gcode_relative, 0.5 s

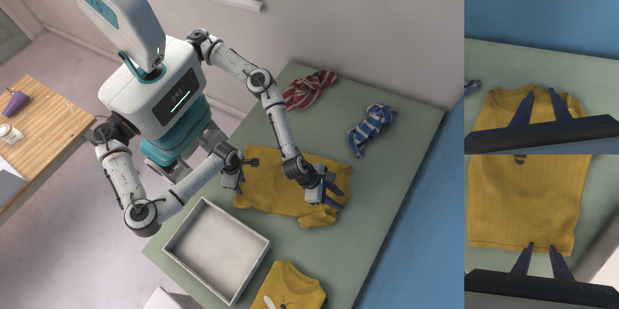R 388 -72 26, 0 0 -100, 38 -93 0, 41. L 722 64 30, 54 22 -81, 38 -93 1, 40. Base. Camera 770 -321 1004, -43 30 -85, 80 57 -20

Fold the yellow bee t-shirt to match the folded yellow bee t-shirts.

T1 G91 G1 X0.1 Y-0.3 Z-14.1
T2 G91 G1 X3.4 Y0.3 Z-13.5 A0.2 B-0.2 C-0.1 S40.2
